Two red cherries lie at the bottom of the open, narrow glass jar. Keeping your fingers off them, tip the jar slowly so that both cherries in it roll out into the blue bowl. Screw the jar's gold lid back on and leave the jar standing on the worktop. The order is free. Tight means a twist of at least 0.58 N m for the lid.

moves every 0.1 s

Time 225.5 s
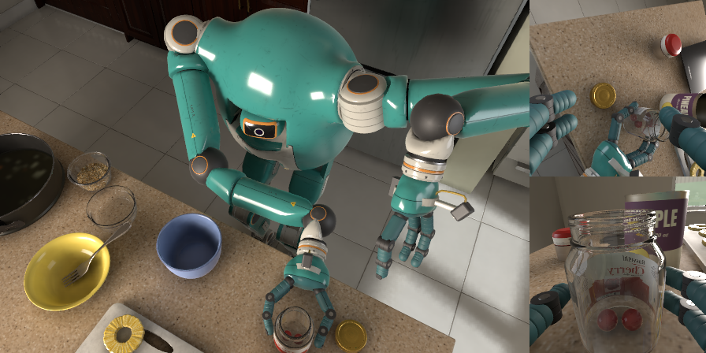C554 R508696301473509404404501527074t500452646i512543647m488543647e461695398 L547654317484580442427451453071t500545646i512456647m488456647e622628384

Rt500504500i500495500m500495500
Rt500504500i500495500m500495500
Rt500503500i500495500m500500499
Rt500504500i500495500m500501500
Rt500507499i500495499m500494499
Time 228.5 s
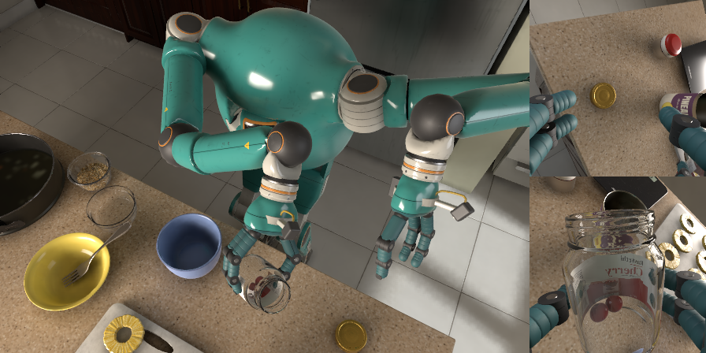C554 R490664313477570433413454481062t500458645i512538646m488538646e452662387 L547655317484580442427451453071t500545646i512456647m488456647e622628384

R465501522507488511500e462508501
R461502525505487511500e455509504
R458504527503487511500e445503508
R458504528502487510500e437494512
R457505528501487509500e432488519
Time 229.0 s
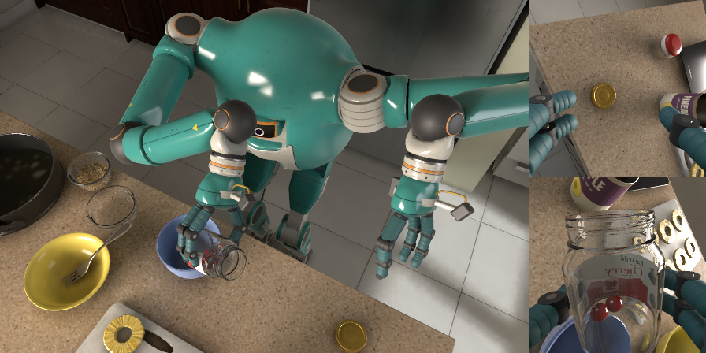C554 R471665326479571432429441460062t500458645i512538646m488538646e425664390 L547655317484580442427451453071t500545646i512456647m488456647e622628384

R457505528500487509500e433483526
R457505528500487509500e435478533
R458506528500488508500e439477539
R460505526500489508500e449486540
R464504524501489507500e458497539
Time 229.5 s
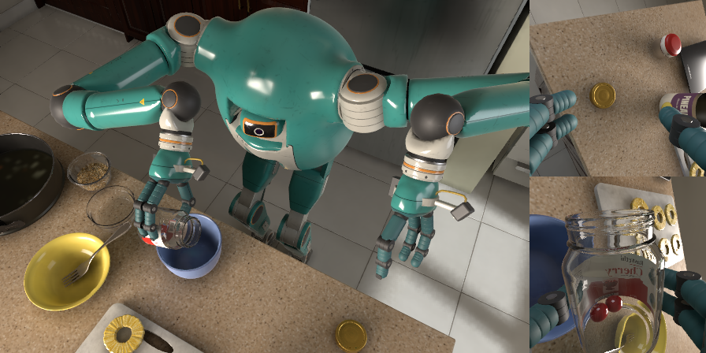C554 R447668342485567427453430446062t500458645i512538646m488538646e392655408 L547654317484580442427450453071t500545646i512456647m488456647e622628384

R468505521501490506500
R473504517500492505500
R485501510500496503500
hold
hold
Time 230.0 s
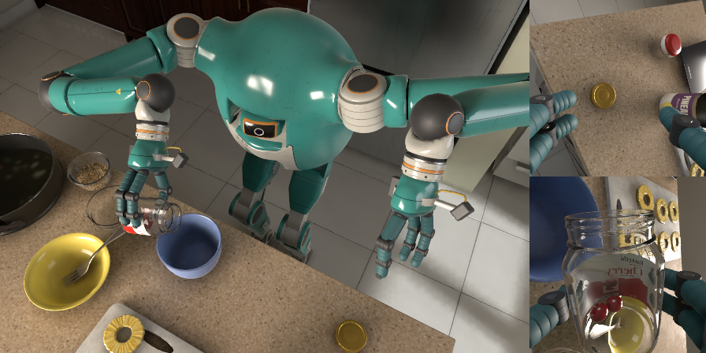C554 R438670348488566426463428441062t500458645i512538646m488538646e381657421 L547654317484580442427451453071t500545646i512456647m488456647e622628384

R500499499500500500500
hold
hold
R501500500502500505500
R503499500504500511500
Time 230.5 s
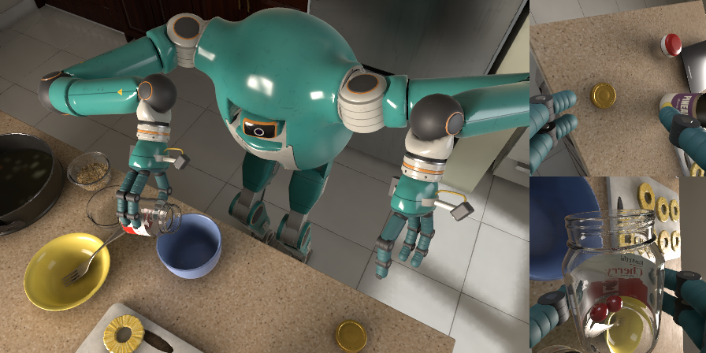C554 R438670348485567427467427440062t500458645i512538646m488538646e382656420 L547654317484580442427451453071t500545646i512456647m488456647e622628384

R505498500504500514500
R505499500504501515500e514478484
R505500499504501515500e513471487
R505500499504500514500e514469489
R505500499504500513500e514473490
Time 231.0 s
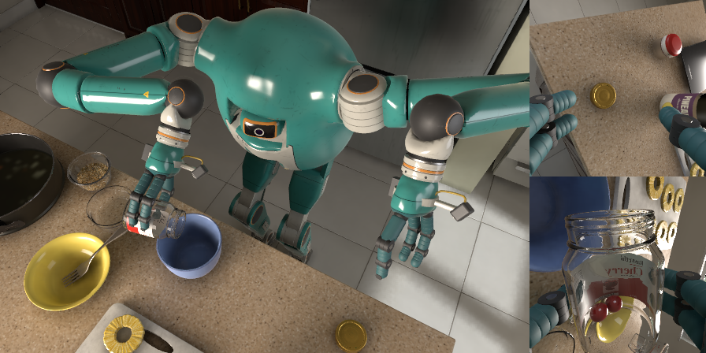C554 R440670348466565432487426434062t500458645i512538646m488538646e389643412 L547655317484580442427451453071t500545646i512456647m488456647e622628384

R505500499504500512500e515474491
R505500499503500511500e516475492
R505501499503500510500e515475494
R505501499503500510500e516476494
R505501499503500509500e517478494
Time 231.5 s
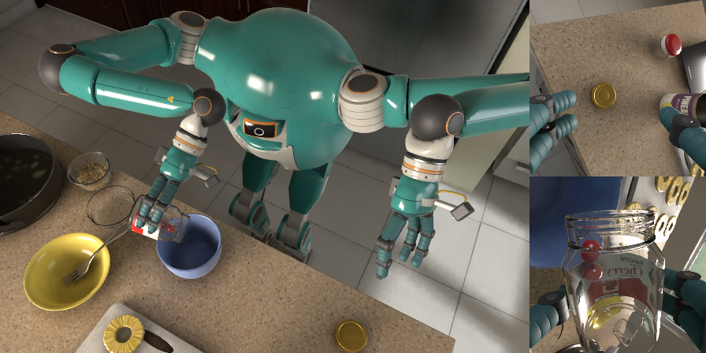C554 R442670347454561436501428431062t500458645i512538646m488538646e397630408 L547654317484580442427451453071t500545646i512456647m488456647e622628384

R505502499503500509500e516481495
R505501499503500509500e518480495
R505501499503500509500e519479496
R505500499502500509500e522479496
R505502500503500509500e522481496
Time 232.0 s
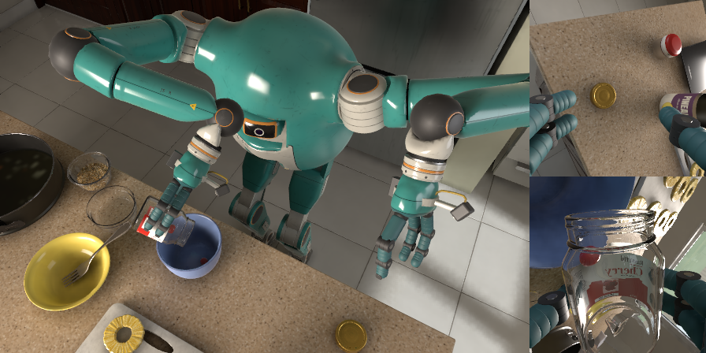C554 R444671347443555439514433427062t500458645i512538646m488538646e408619405 L547654317484580442427451453071t500545646i512456647m488456647e622628384

R505501499503500509500e523483496
R505501499503500509500e524483497
R506502499503500509500e526484497
R506500499502500509500e526485497
R505501499502500509500e523491496
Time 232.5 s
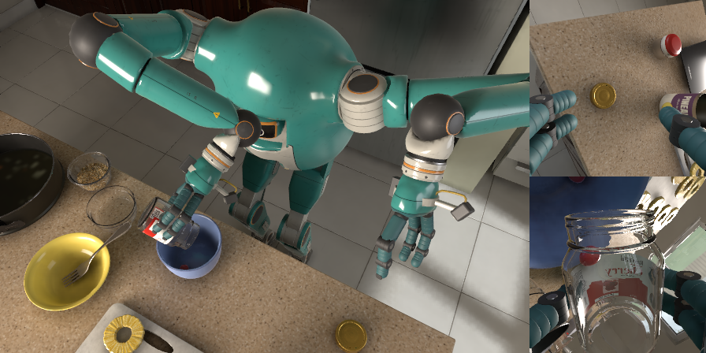C554 R446672346434547442525440424062t500458645i512538646m488538646e421611403 L547654317484579442427451453071t500545646i512456647m488456647e622628384

R505501499503500509500
R505502499503500509500
R506501498502500509500e519498495
R505502499502500508500e520497496
R503500500501500505500e514496499
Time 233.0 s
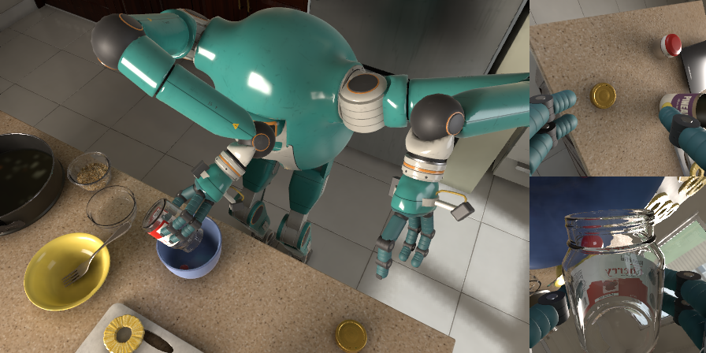C554 R449673345427539444534448421062t500458645i512538646m488538646e432609400 L547654317484580442427451453071t500545646i512456647m488456647e622628384

hold
R500500500
hold
hold
hold
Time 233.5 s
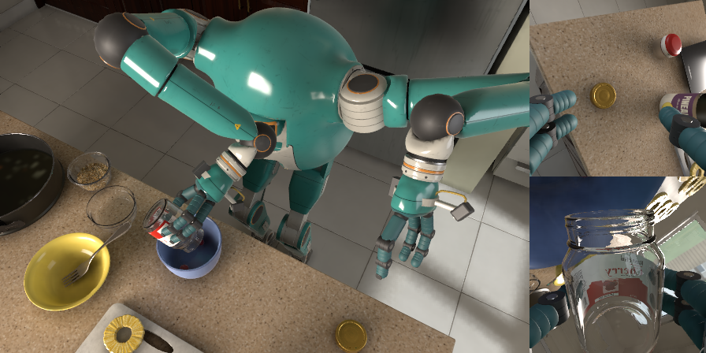C554 R449673345427539444534449421062t500458645i512538646m488538646e433609400 L547654317484580442427451453071t500545646i512456647m488456647e622628384

R497498501499500494500 L500501498501497502500
R493496502497500488500 L500503497503494504500
R490496502496499484500 L498504495505492505500
R490496503495499482500 L498504494505491505500
R490496503495500482500 L498504492506489506500
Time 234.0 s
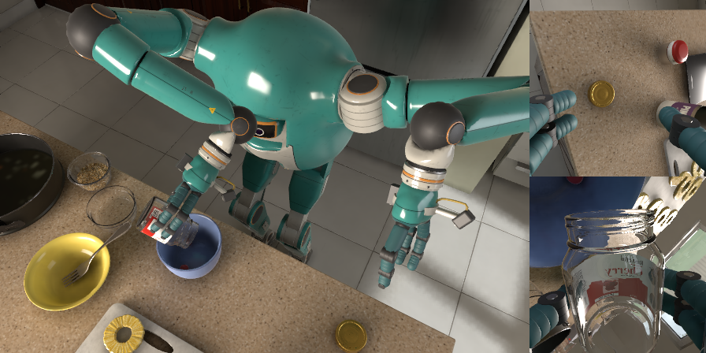C554 R446671346437550441522438425062t500458645i512538646m488538646e421608405 L547656315485582445436449442071t500545646i512456647m488456647e620628381

R491496502495500482500 L498505492506488507500
R491497502495500482500 L497506492506487507500
R491496503495500482500 L497505492506487506500
R491497502495500482500e470504521 L497505491506487506500
R492497502495500482500 L498505491506487506500
